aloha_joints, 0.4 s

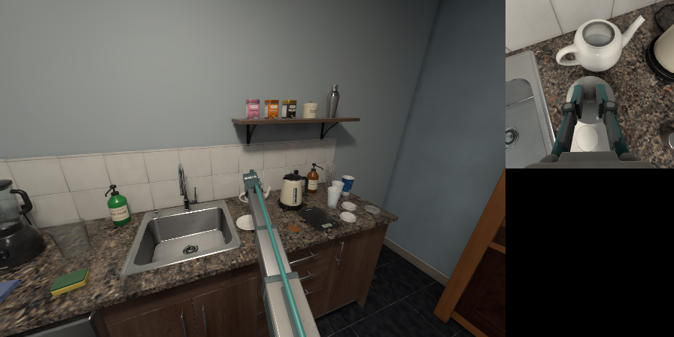R joints 9 105 144 190 -9 -60 -167, 960 -172 167, 67 -25 -70, -34 -94 0, 19. Torso joints 536. Base. Camera 43 139 659, 89 -31 -32, -33 -94 0
[0.152, 1.839, 0.144, 0.190, -0.162, -1.053, -2.923, 0.19, 0.536, 0.000, 0.000, 0.000]

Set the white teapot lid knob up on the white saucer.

[0.120, 1.784, 0.101, 0.146, -0.169, -1.007, -2.910, 0.00, 0.536, 0.000, 0.000, 0.000]
